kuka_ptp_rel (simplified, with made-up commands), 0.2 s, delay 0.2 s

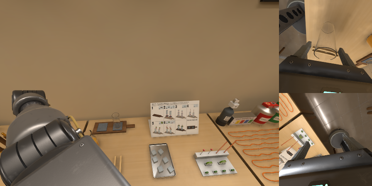R joints 115 49 -123 104 -73 12 21, 505 -394 383, 0 0 -100, -86 -50 0, 110. L joints 4 83 -121 124 44 -19 26, 44 421 126, 25 -23 -94, 66 75 0, 90. Torso joints 925. Base. Head 41 37. Camera 116 58 856, 60 53 -60, 66 -75 0

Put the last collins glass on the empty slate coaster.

R: PTP_REL {A1 -0.02, A2 -0.03, A3 0.00, A4 -0.06, A5 0.01, A6 0.02, A7 -0.03}
L: PTP_REL {A1 0.04, A2 0.02, A3 0.01, A4 0.01, A5 -0.06, A6 -0.01, A7 0.03}
L: GRIP(52.1)
